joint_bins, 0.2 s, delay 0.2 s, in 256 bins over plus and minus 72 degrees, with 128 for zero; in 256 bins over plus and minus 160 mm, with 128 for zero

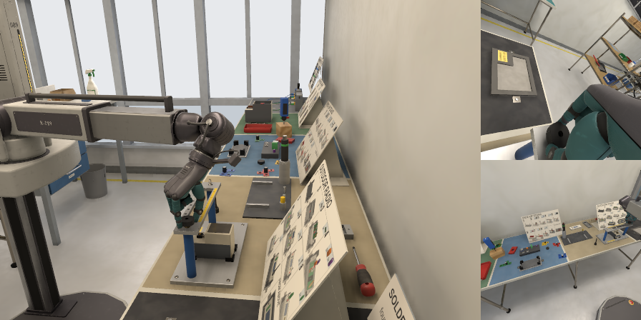R joints 15 91 236 -33 -108 114, 675 -272 170, 0 0 -100, -70 -72 0, 9, tips 15 26 121, 15 67 123, 7 32 71, -8 28 65, -16 31 57. Torso joints 678. Base. Camera 913 -995 587, -14 93 -34, 99 13 -3

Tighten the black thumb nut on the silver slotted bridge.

128 128 133 129 125 133 0 128 128 128 128 128 128 128 128 128 128 128 128 128 128 128 128 128 128 128
